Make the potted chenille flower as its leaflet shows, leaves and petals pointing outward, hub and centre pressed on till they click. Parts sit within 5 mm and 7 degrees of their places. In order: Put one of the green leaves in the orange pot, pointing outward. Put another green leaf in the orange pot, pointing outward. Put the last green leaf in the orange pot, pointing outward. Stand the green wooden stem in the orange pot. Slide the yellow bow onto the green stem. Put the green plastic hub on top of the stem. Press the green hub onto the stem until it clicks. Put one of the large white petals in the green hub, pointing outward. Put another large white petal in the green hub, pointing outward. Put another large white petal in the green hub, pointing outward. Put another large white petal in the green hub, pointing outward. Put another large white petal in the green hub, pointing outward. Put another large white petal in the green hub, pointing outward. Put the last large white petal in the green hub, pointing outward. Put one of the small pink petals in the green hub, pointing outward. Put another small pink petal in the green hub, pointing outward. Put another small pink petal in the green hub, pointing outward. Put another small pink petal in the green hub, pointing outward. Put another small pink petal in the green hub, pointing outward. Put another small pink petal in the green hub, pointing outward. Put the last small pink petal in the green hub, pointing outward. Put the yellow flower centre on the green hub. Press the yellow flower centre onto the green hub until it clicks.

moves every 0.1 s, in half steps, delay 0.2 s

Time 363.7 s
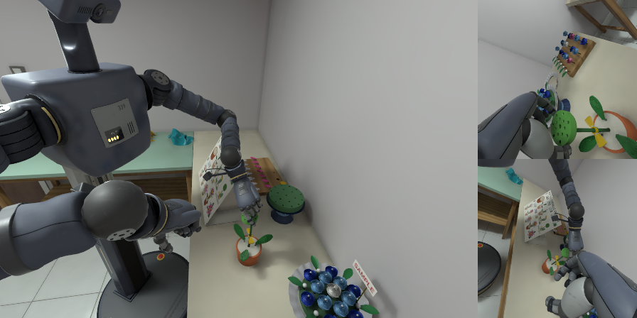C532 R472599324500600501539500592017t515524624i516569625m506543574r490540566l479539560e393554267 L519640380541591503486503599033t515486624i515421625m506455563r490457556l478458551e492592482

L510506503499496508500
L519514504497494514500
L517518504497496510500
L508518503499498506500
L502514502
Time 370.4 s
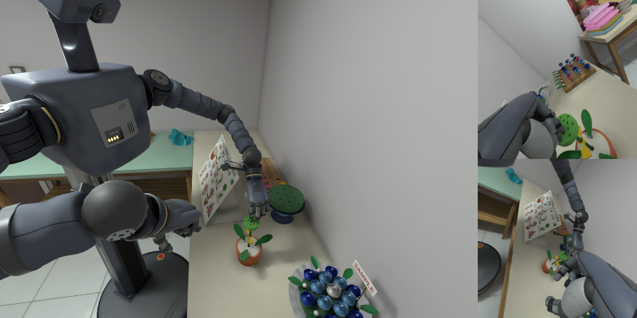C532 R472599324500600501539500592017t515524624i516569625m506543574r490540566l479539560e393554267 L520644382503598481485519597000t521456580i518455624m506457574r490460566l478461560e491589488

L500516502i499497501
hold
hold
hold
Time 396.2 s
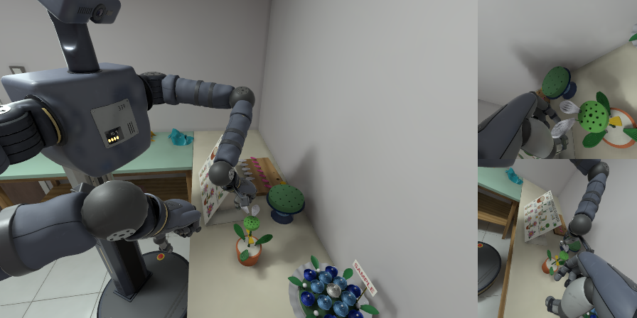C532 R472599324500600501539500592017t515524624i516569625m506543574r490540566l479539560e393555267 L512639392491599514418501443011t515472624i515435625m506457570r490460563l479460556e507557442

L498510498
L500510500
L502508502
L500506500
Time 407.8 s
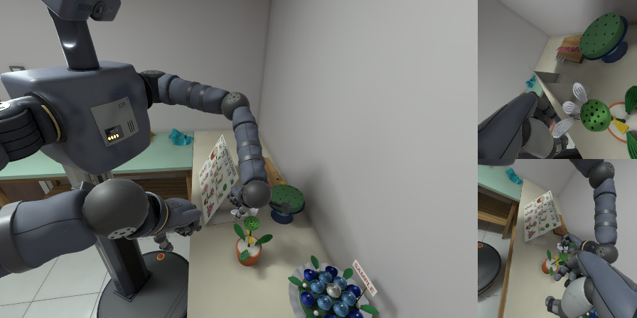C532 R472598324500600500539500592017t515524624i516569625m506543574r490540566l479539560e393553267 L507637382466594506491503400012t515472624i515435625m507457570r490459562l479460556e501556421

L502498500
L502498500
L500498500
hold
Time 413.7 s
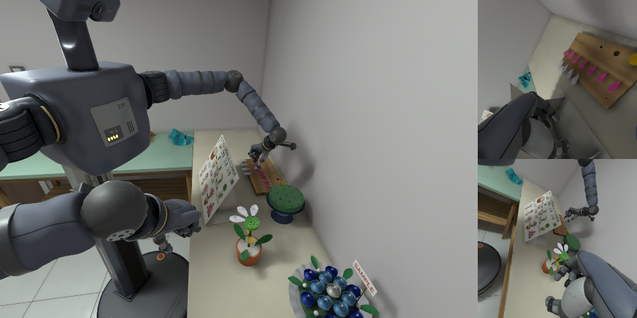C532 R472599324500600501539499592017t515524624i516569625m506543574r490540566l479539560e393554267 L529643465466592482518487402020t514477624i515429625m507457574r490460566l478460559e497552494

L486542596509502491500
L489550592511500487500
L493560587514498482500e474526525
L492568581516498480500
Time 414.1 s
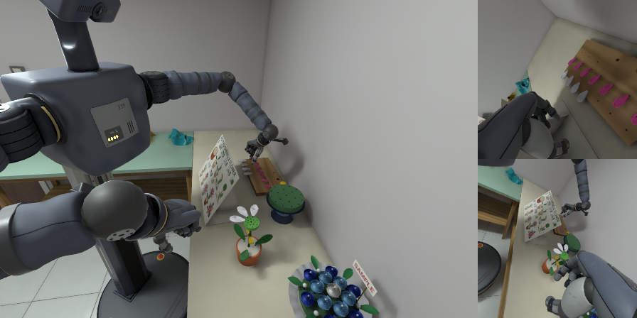C532 R471599324500600501539499592017t515524624i516569625m506543574r490540566l479539560e393554267 L526651490471595485517490402020t514477624i515429625m507457574r490460566l478460559e489556506

L494574575518496478500
L496574557516496480500
L497568532511498487500e505542485
L497550514507498493500
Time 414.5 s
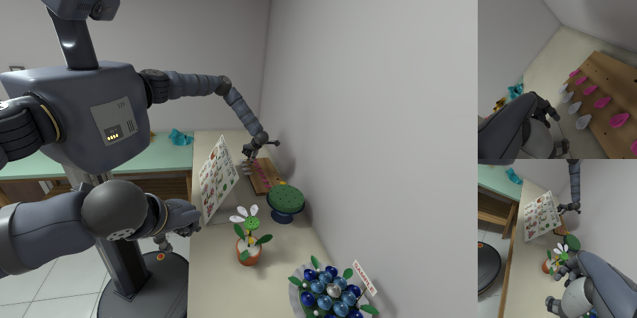C532 R471599324500600501539499592017t515524624i516569625m506543574r490540566l479539560e393553267 L525666509485599496518499402020t514477624i515429625m507457574r490460566l478460559e485562509

L498522504
hold
hold
L498522498t501501500i500499500
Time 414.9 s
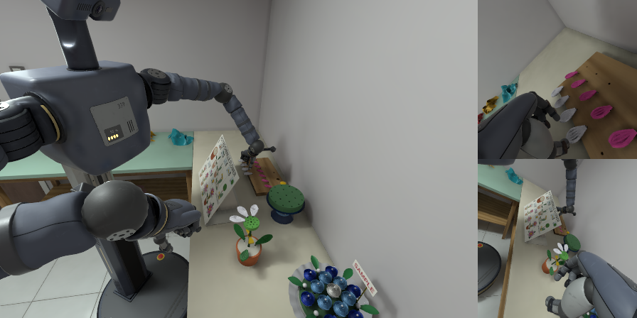C532 R472599324500600501539500592017t515524624i516569625m506543574r490540566l479539560e393553267 L525676514491600502520504402020t514477624i515429625m507457574r490460566l478460559e486569506

L496544498
L496550498
L496546500t500501500
L496538500
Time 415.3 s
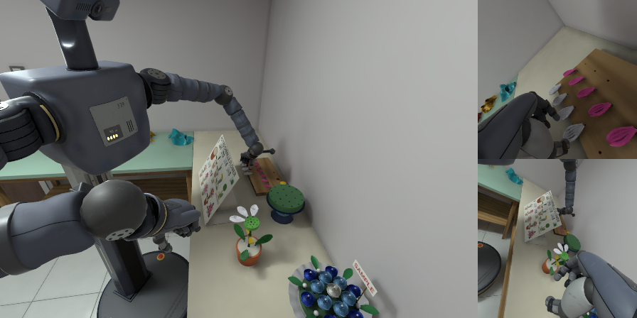C532 R471599324500600501539500592017t515524624i516569625m506543574r490540566l479539560e393553267 L525681514491600502520504402021t515478624i515428625m507457574r490460566l478460559e487572504

L496526500
L498514500
hold
hold
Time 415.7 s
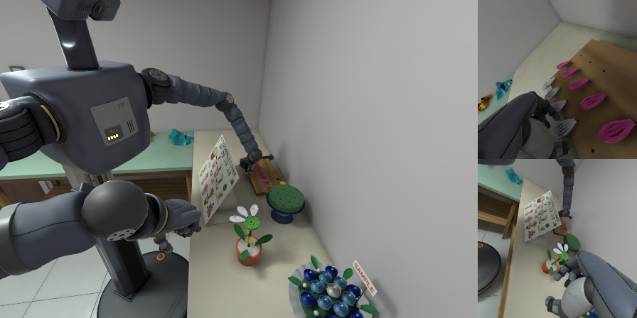C532 R472599324500600501539500592017t515524624i516569625m506543574r490540566l479539560e393553267 L524690514491600502520504402022t515479624i515428625m507457574r490460566l478460559e488578500

hold
Lt500495500i500505500
hold
Lt500495500i500505500
Lt500496500i500505500
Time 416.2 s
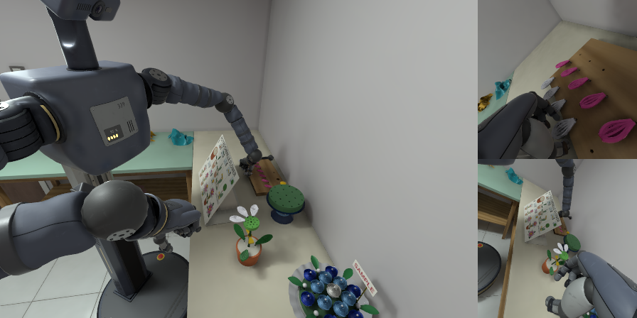C532 R472599324500600501539500592017t515524624i516569625m506543574r490540566l479539560e393553267 L524690514491600502520504402021t515478624i515429626m507457574r490460566l478460559e488578500

Lt500499500i500502500
Lt500498499i500503499m500500499r500500499l501500499
Lt500496499i500505499m500500498r500499498
Ll501500498
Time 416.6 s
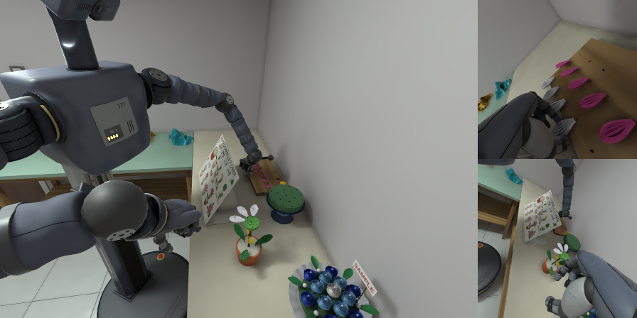C532 R472599324500600501539500592017t515524624i516569625m506543574r490540566l479539560e393553267 L524690514491600502520504402015t515474625i515433626m507457574r490460566l478460559e488578500

Lm500500498r500499498
hold
Ll500500499
L500496500
L500486500
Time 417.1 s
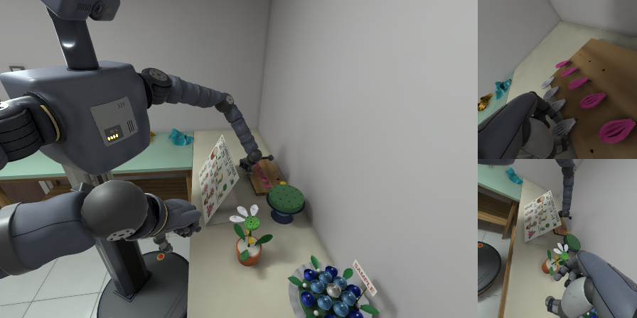C532 R472599324500600501539500592017t515524624i516569625m506543574r490540566l479539560e393553267 L524690514491600502520504402014t515474624i515434626m507457571r490459563l479460557e488578500

L500480500
L500478500
L503474492
L508468481e506478503
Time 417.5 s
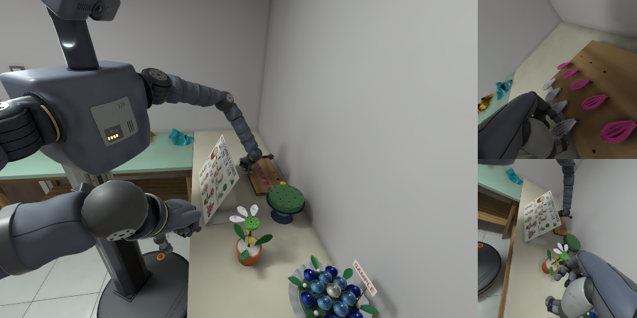C532 R472599324500600501539500592017t515524624i516569625m506543574r490540566l479539560e393553267 L524688514491600502520504402013t515474624i515435626m507457571r490459563l479460556e488576501

L516456464500504500500
L523442445502512498500
L525434433502520498500
L524432425502530498500
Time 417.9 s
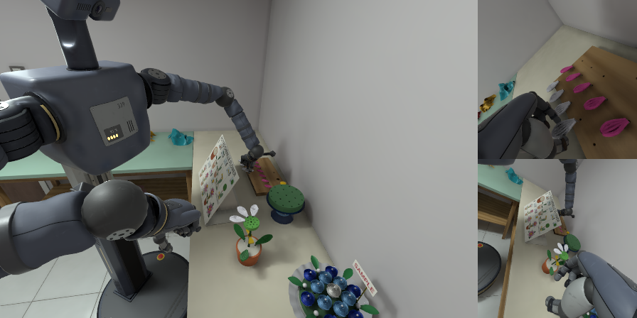C532 R472599324500600500539500592017t515524624i516569625m506543574r490540566l479539560e393553267 L526680510491600502519504402013t515474624i515435626m507457571r490459563l479460556e488571503

L524434421500540496500
L524438419500548496500
L522444419500552496500e506470499
L520448420498556496500e506470499
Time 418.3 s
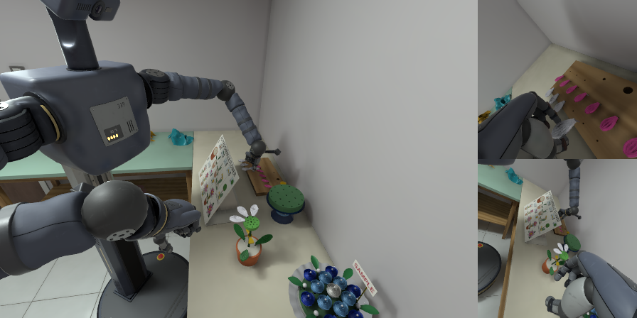C532 R472599324500600501539500592017t515524624i516569625m506543574r490540566l479539560e393553267 L532666494494600504497504400013t515473624i515435626m507457571r490459563l479460556e489564504

L518452422498558496500
L516456426496558496500
L515458428496560496500
L513460430496562496500
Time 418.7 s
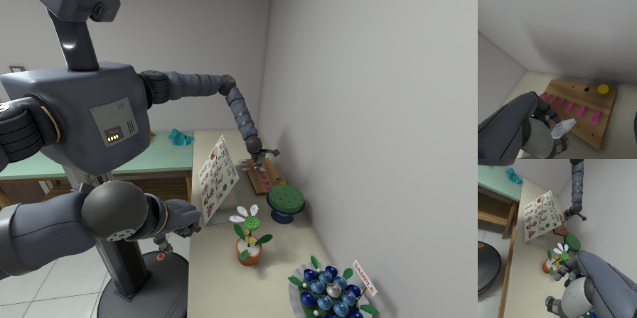C532 R472599324500600501539500592017t515524624i516569625m506543574r490540566l479539560e393554267 L536654476499600505457504410012t515473624i515435625m507457571r490459563l479460556e490559504

L509462431496562498500e493478511
L505466433496562502500
L503468435496562502500
L500470440498562504500
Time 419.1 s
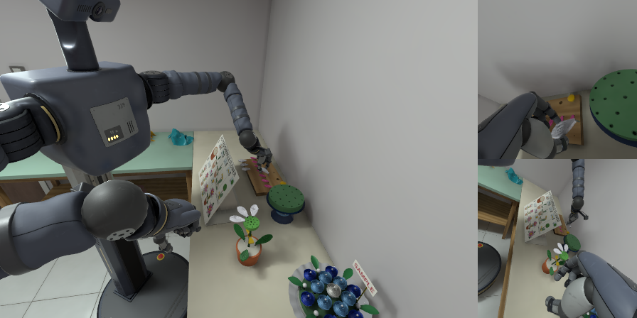C532 R472599324500600501539500592017t515524624i516569625m506543574r490540566l479539560e393554267 L539646462503600502425503434012t515473624i515435625m507457571r490459563l479460556e489555506

L494472442498564504500
L490476447501564506500
L487480449503564506500
L485484451505564506500
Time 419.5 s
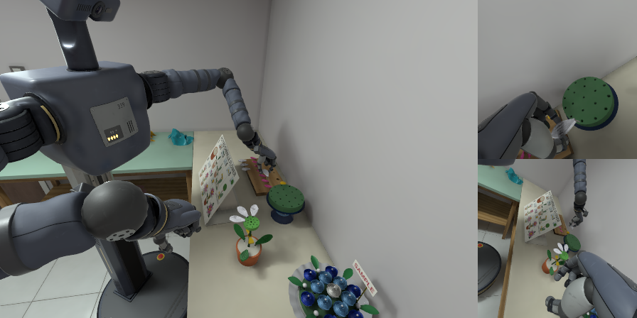C532 R472599324500600501539499592017t515524624i516569625m506543574r490540566l479539560e393554267 L539638447500600500402500482012t515473624i515435625m507457571r490459563l479460556e487552509

L479486454507562505500
L473488456509562507500
L470492459509564505500e505496493
L468496461510564503500e507502491
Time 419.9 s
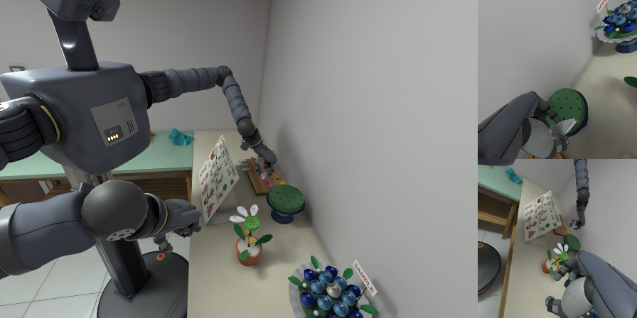C532 R472599324500600501539500592017t515524624i516569625m506543574r490540566l479539560e393554267 L535635436496600505405495530012t515473624i515435625m507457571r490459563l479460556e486550509

L468496461510562501500
L470496461510564501500
L472496459508564499500
L473496456508564499500e520496476
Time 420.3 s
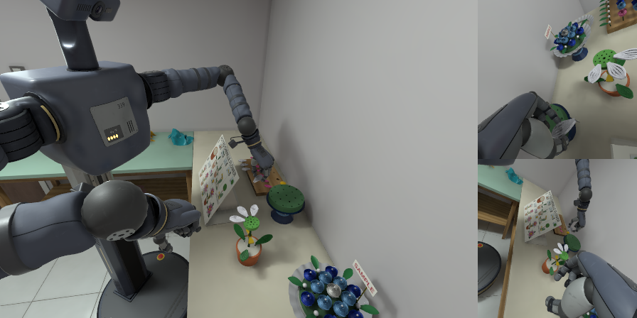C532 R471599324500600500539500592017t515524624i516569625m506543574r490540566l479539560e393553267 L529633428498599514429489570012t515473624i515435625m507457571r490459563l479460556e488549507

L475498456506564499500e521500472
L477498456504564498500
L479498454504564498500
L481498454504564498500
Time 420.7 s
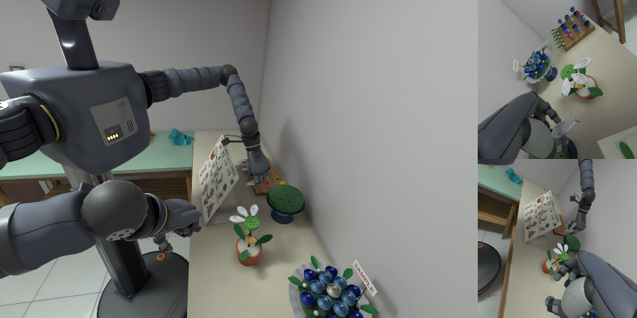C532 R472599324500600501539499592017t515524624i516569625m506543574r490540566l479539560e393553267 L523632418507598519469484594012t515473624i515435625m507457571r490459563l479460556e492548501

L483498451502564498500
L485498451500564498500
L487500451500566500500
L489500451500566502500e526512441
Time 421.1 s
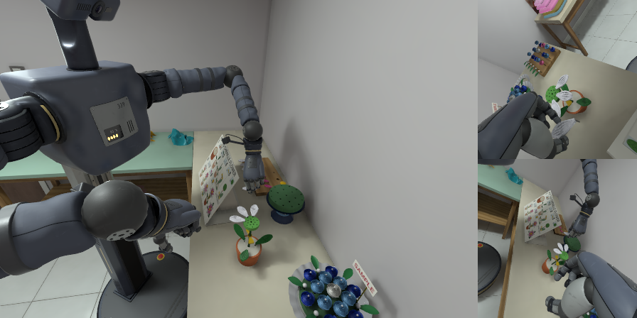C532 R472599324500600500539500592017t515524624i516569625m506543574r490540566l479539560e393553267 L519632408517597515516482597012t515473624i515435625m507457571r490459563l479460556e498547493

L491500451500564502500
L491500451498564500500
L491498451498564502500t499497499m500500499
L491498455498564502500
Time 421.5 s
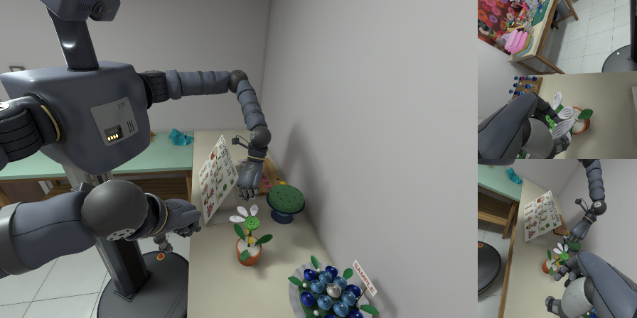C532 R472599324500600500539500592017t515524624i516569625m506543574r490540566l479539560e393553267 L517632397522597506560482578012t515473624i515435625m507457571r490459563l479460556e503550481

L494498458496564502500e515514428
L494498460496564504500
L494496462499564506500
L492498465499564506500
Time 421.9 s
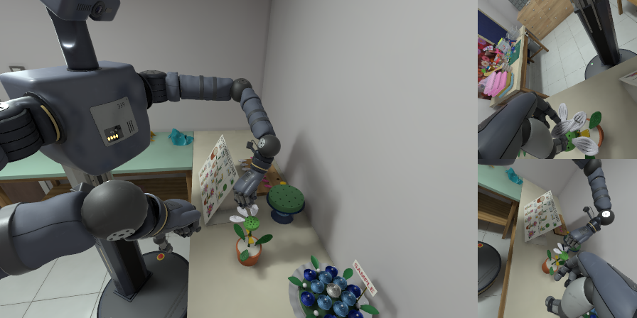C532 R472599324500600500539500592017t515524624i516569625m506543574r490540566l479539560e393553267 L515632386520598494590485541012t514473624i515435625m507457570r490459563l479460556e507555467

L493496467499564506500e500510422
L495496470499564508500e497506414
L495494470501564510500e489506417
L493496473501562512500e485510415
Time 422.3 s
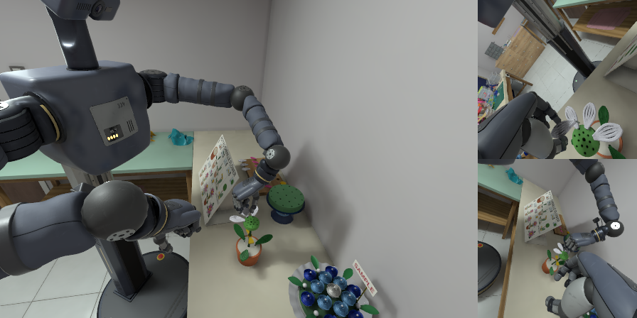C532 R472599324500600500539500592017t515524624i516569625m506543574r490540566l479539560e393553267 L513631379511598485599489501012t514473624i515435625m507457570r490459563l479460556e508558450

L494496477503562512500e481508412
L494494479505560512500e475506414
L494506484505546508500e477510432
L497526492502524504500e482518462
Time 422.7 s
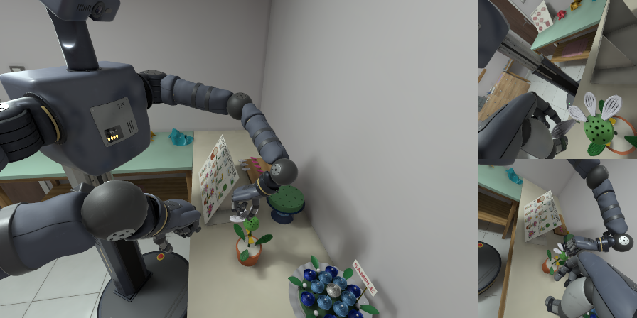C532 R472599324500600500539500592017t515524624i516569625m506543574r490540566l479539560e393553267 L511630372493599485586498449012t514472624i515435625m507457570r490459563l479460556e505560431

L500530500t501498500e492520481
L502518504500502500500e495508494
hold
hold
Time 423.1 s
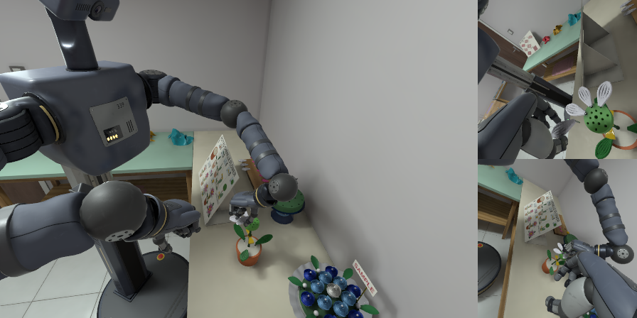C532 R471599323500600501539499592017t515524624i516569625m506543574r490540566l479539560e393553267 L510634370486598490573503432012t514472624i515435625m507457570r490459563l479460556e501563421

hold
L498510498502496500500
L500522498504492502500
L500522500
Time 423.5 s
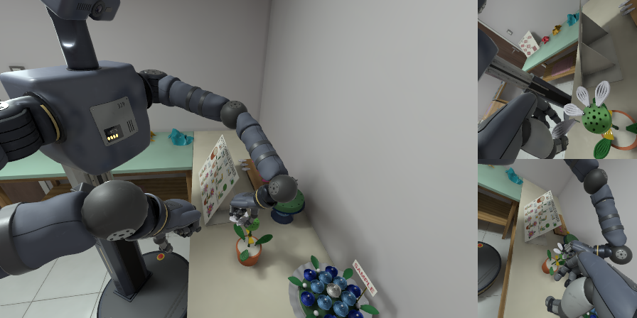C532 R472599324500600501539500592017t515524624i516569625m506543574r490540566l479539560e393553267 L510634370486598489573503431012t515473624i515435625m507457570r490459563l479460556e501563421

L500516500502498500500
L500512500
L498510500
L500510502
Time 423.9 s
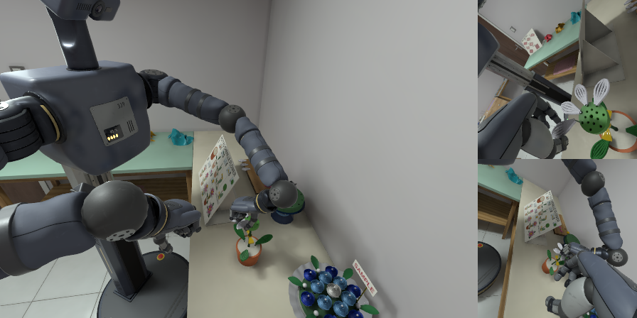C532 R472599324500600501539500592017t515524624i516569625m506543574r490540566l479539560e393553267 L510638370486599491575505434012t515473624i515435625m507457570r490459563l479460556e499567419

L500510500
L500510500
L500508500
hold
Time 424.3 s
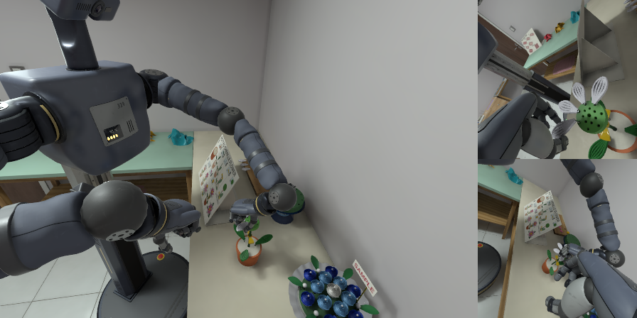C532 R471599324500600501539500592017t515524624i516569625m506543574r490540566l479539560e393553267 L510641370486599491575505434012t515473624i515435625m507457570r490459563l479460556e499568418

L500502500
hold
hold
L500504500
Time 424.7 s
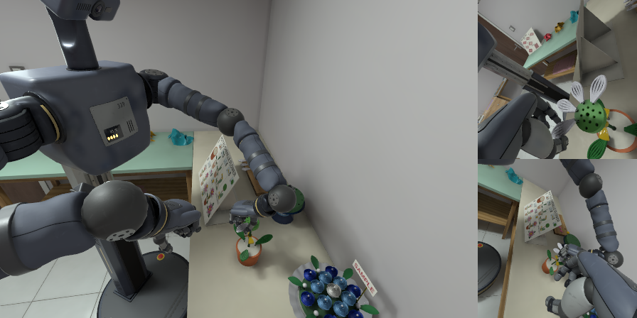C532 R472599324500600501539500592017t515524624i516569625m506543574r490540566l479539560e393553267 L510642370486599491575505434012t515473624i515435625m507457570r490459563l479460556e498569418

L500506500
hold
L498502500
hold
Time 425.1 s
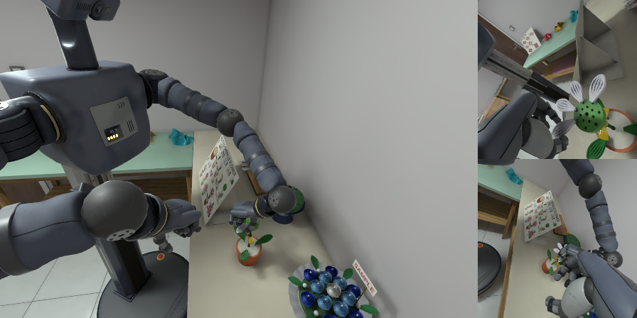C532 R472599324500600501539500592017t515524624i516569625m506543574r490540566l479539560e393553267 L511643370486599491575505434012t515473624i515435625m507457570r490459563l479460556e498569417

hold
hold
Lt500499500i500501500
Lt500501500i500499500
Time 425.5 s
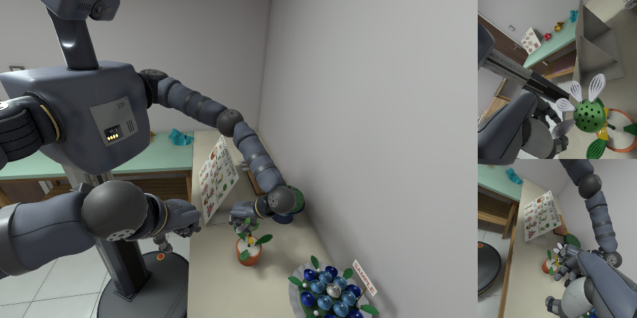C532 R472599324500600501539500592017t515524624i516569625m506543574r490540566l479539560e393553267 L510643370486599491575505434012t515473624i515435625m507457570r490459563l479460556e498570417

Lt500502500i500498500
Lt500503500i500497500
Lt500504500i500496500
Li500495500
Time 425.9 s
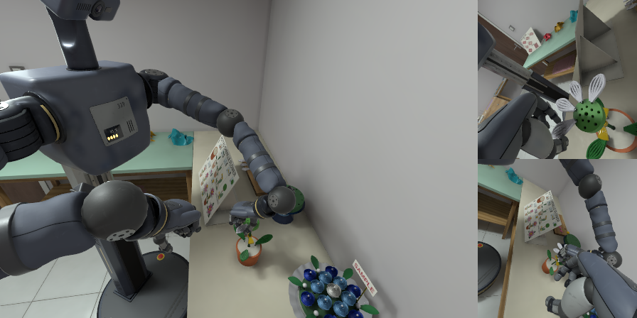C532 R472599324500600501539499592017t515524624i516569625m506543574r490540566l479539560e393553267 L510643370486599491575505434014t515474624i515434626m507457570r490459563l479460556e498570417

Lm500500502r500500502l500500502
hold
Lm499500503
L500498500m499500503r500501501l500500501
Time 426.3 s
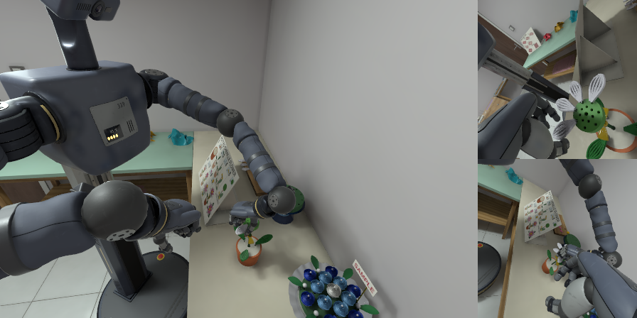C532 R472599324500600501539500592017t515524624i516569625m506543574r490540566l479539560e393553267 L510643370486599491575505434020t514478624i515429626m507457571r490459564l479460557e498570417

L502488502r500501501
L502474502
L502470504500496500500l501501501
L501470506500492500500
L497478512498480500500
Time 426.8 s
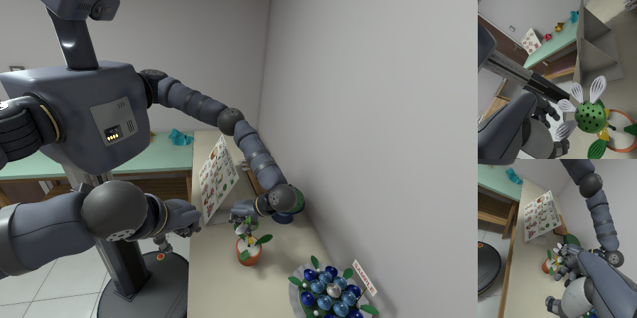C532 R472599324500600501539499592017t515524624i516569625m506543574r490540566l479539560e393553267 L511640370486599491575505434020t514478624i515428626m506457574r490460566l478460559e499568418

L492486517498464500500e524486562
L493488525498450500500e528486578
L493488529496442500500e526488596
L495490533496438498500e521492604
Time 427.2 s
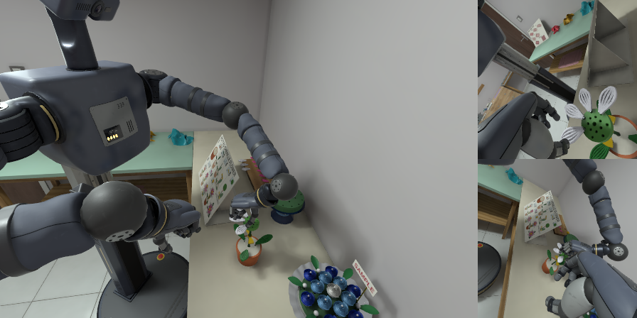C532 R471599323500600501539499592017t515524624i516569625m506543574r490540566l479539560e393553267 L510636372488599488585504447020t514478624i515428626m506457574r490460566l479461560e503565427

L500490534498436498500e513492605
L503492534498436496500e506488602
L506494536498438496500
L510496535500438496500
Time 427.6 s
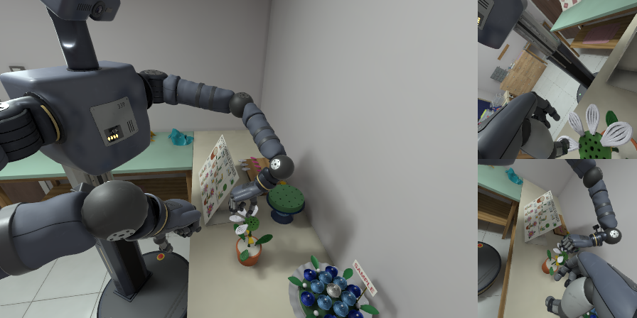C532 R472599324500600501539499592017t515524624i516569625m506543574r490540566l479539560e393553267 L509633378496598482599502490020t514478624i515428626m506457574r490460566l479461560e507563449

L512498537500438496500
L516498539502438496500e484482582
L518500538502438496500e483476572
L522500536503438494500
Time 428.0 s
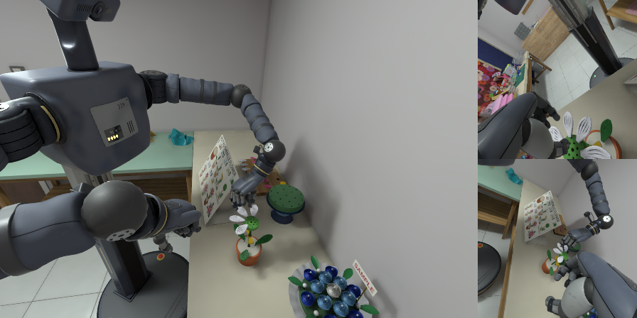C532 R472599324500600501539499592017t515524624i516569625m506543574r490540566l479539560e393554267 L512632385507598483595499531020t514478624i515428626m506457574r490460566l479461560e506560469

L524502538504438496500
L528502539504436496500
L530504541506436497500
L532504541506438497500e487468531
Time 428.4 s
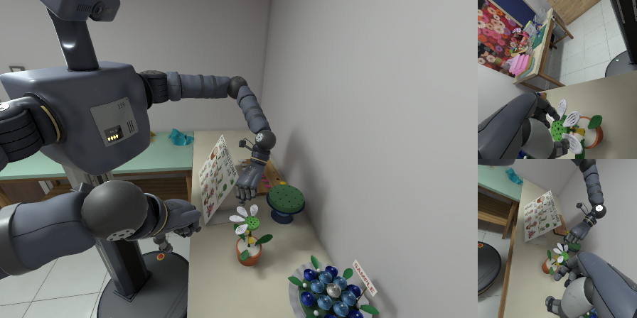C532 R472599324500600501539499592017t515524624i516569625m506543574r490540566l479539560e393554267 L516632394517598490571494571020t514478624i515428626m506457574r490460566l479461560e502556484

L531506543506438497500
L531508543506438497500
L531512545504436500500
L529512549504436500500
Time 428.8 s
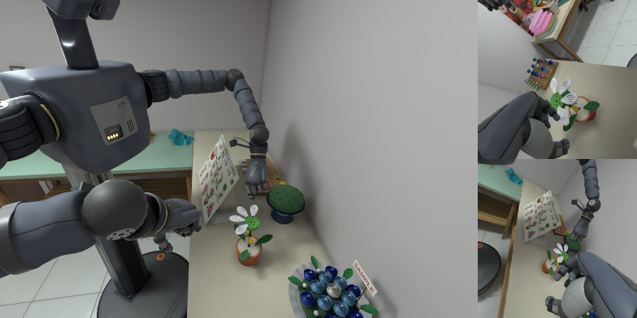C532 R472598324500600501539499592017t515524624i516569625m506543574r490540566l479539560e393553267 L524634404521598505524490596020t514478624i515428626m506457574r490460566l479461560e499550492

L530512553504436500500
L530514555502436498500
L528518557500438498500
L526520560500438498500
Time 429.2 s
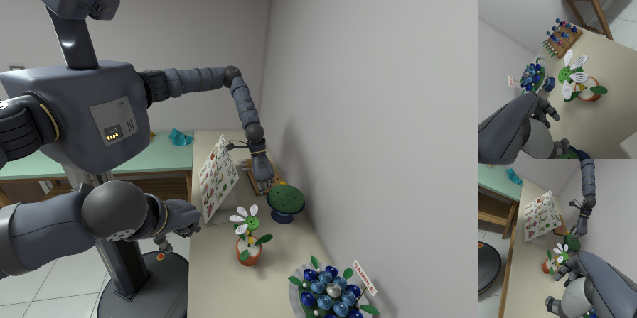C532 R472599324500600501539499592017t515524624i516569625m506543574r490540566l479539560e393553267 L530636414517597516483487598020t514478624i515428626m506457574r490460566l479461560e495549497

L525522564500438496500e482518524
L523526566499438494500e484518520
L521530570499438492500e482520522
L520532574499438490500e484522518
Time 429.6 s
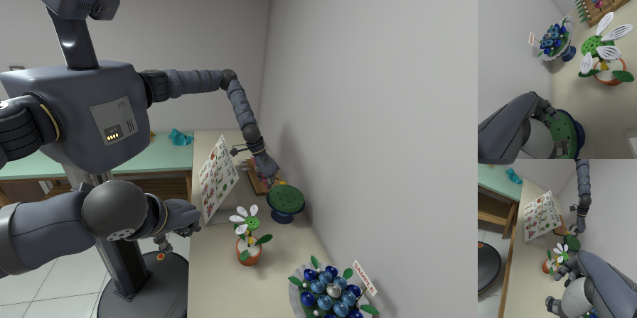C532 R472599324500600500539500592017t515524624i516569625m506543574r490540566l479539560e393553267 L536641429508597523436488576020t514478624i515428626m506457574r490460566l479461560e491553503

L516534577499440490500e486518516
L512534577499442488500
L508534578501442490500
L504532578503440492500
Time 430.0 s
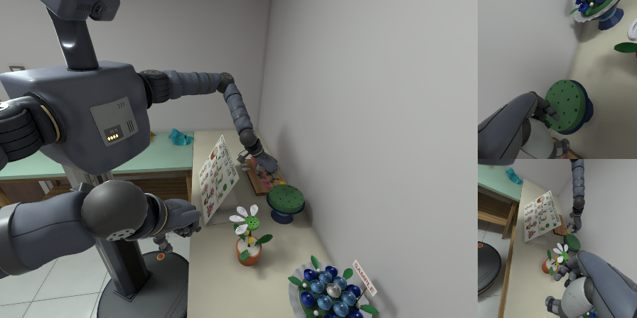C532 R472599324500600501539499592017t515524624i516569625m506543574r490540566l479539560e393553267 L540647445504597524408494539020t514478624i515428626m506457574r490460566l479461560e488558507

L502530578503440492500
L498530577503440494500
L494528577504440496500e503512494
L490526575504440498500e505506493
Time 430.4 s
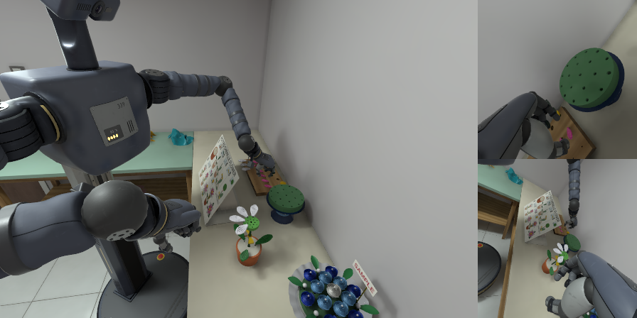C532 R472599324500600501539499592017t515524624i516569625m506543574r490540566l479539560e393553267 L541655463499597526400500496020t514478624i515428626m506457574r490460566l479461560e486562508

L488524576502438498500
L486522574502438498500
L482520576502440500500
L478520575500440500500
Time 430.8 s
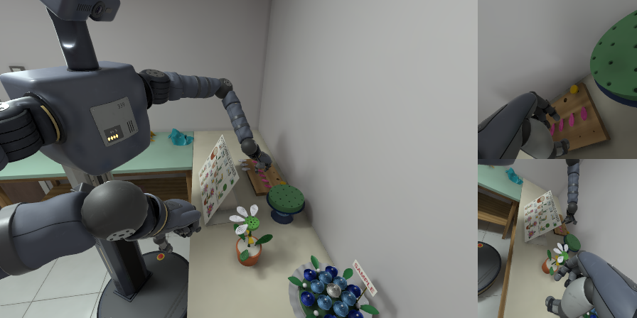C532 R472599324500600501539500592017t515524624i516569625m506543574r490540566l479539560e393554267 L539661479490596525413503451020t514478624i515428626m506457574r490460566l479461560e486564508

L476520577500440500500
L476518577500440500500
L478516577500440498500
L476518579500440500500e498504500
